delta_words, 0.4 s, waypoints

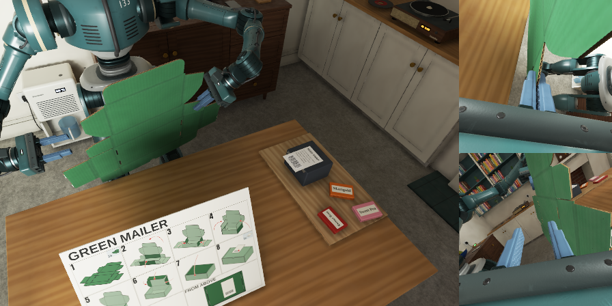R -454 671 628, 93 -6 36, 36 35 -86, 38. L -80 624 766, -74 67 -11, -42 -33 84, 2. Base. Camera 1688, 3 74 67, 100 -4 0

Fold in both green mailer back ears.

R right 20 up 66 near 68 tipnear 16 ccw 2 tipleft 15 open 3 L right 0 tipaway 0 close 2 B500500500
